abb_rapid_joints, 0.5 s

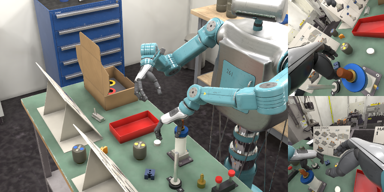R joints 39 30 -17 113 62 -75 51, 501 -105 266, -7 75 -65, 100 9 -1, 60, tips 15 9 124, 21 84 126, 4 84 125. L joints 101 25 -112 104 54 -52 71, 505 38 150, 0 0 -100, -91 42 0, 52, tips 10 -19 123, 21 -86 126, 4 -85 125. Torso joints 377. Base. Camera 1166 971 1049, -43 -73 -53, -86 51 -1
T_ROB_R: MoveAbsJ [38.6,29.6,-17.1,113.5,61.5,-74.9,51.2], vmax, fine, tool0;
T_ROB_R: g_MoveTo 59.9;
T_ROB_R: Set_thumb [14.9,9.2,124.4];
T_ROB_R: Set_index [21.1,83.8,125.9];
T_ROB_R: Set_middle [4.2,84.3,125.4];
T_ROB_L: MoveAbsJ [100.9,25.2,-111.5,104.0,54.5,-52.2,70.8], vmax, fine, tool0;
T_ROB_L: g_MoveTo 51.7;
T_ROB_L: Set_thumb [9.6,-18.9,123.5];
T_ROB_L: Set_index [21.3,-86.0,125.6];
T_ROB_L: Set_middle [3.9,-85.3,125.4];
Set_torso [376.8];
Set_base [0.0,0.0,0.0];

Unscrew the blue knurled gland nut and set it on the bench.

T_ROB_R: MoveAbsJ [38.2,29.9,-16.7,113.6,61.9,-74.7,50.9], vmax, fine, tool0;
T_ROB_R: g_MoveTo 60.2;
T_ROB_R: Set_thumb [15.5,9.7,124.5];
T_ROB_R: Set_index [21.0,84.1,125.9];
T_ROB_R: Set_middle [4.1,84.5,125.4];
T_ROB_L: MoveAbsJ [101.3,26.1,-111.4,116.5,48.7,-62.2,84.8], vmax, fine, tool0;
T_ROB_L: g_MoveTo 36.0;
T_ROB_L: Set_thumb [14.7,-14.7,124.5];
T_ROB_L: Set_index [21.1,-78.2,125.5];
T_ROB_L: Set_middle [3.9,-78.2,125.2];
Set_base [-0.1,0.1,0.0];
